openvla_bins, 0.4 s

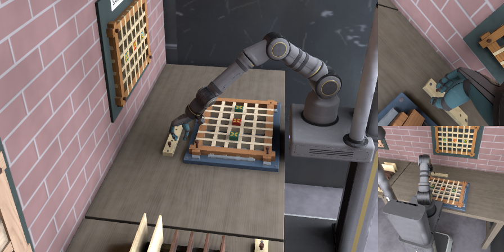R -35 47 1795, 3 84 54, -98 -7 17, 21, tips 12 23 104, 18 56 105, 3 56 105. Base. Camera 1072, -2 -84 -54

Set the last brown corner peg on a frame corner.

107 126 145 128 128 128 67 128 128 128 128 128 128 128 128 128 128 128 128
